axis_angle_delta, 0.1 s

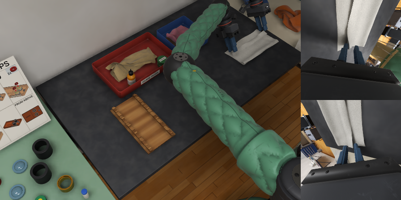R 710 -531 30, -60 0 -80, 80 0 -60, 20. L 701 -296 32, -60 0 -80, -80 0 60, 20. Base. Camera 106 683 1091, 46 -37 -81, -62 -78 0

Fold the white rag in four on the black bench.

right position: 0.2 0.0 0.1; rotation: 0.23 -0.97 -0.01 0.3
left position: 0.2 0.0 0.1; rotation: 0.21 -0.98 0.00 0.3
